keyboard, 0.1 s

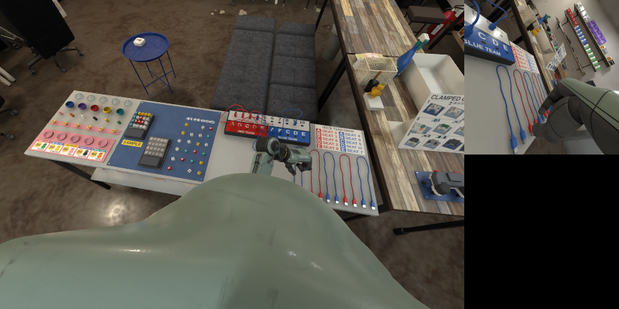R 304 793 336, 28 90 -34, 92 -15 37, 11, tips 20 35 149, 21 78 150, 8 52 90, -13 48 80. Base. Camera 921, 0 88 47, 100 0 0

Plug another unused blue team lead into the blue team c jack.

> d7 f8 s12 e5 j1 x1
